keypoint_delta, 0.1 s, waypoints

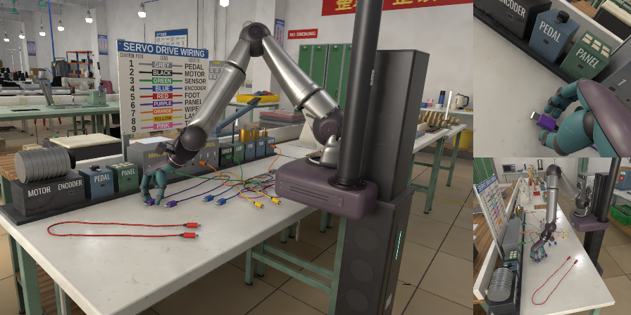R -245 386 958, -11 98 -17, -85 0 52, 25, tips 15 26 125, 24 67 125, 6 67 125, -10 40 66, -22 39 60. Base. Camera 403, 1 25 97, 100 -4 0

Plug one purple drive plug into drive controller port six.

R499501500496499503508499496t500506500i500495500m500496500r500500498l500500500 B501500500
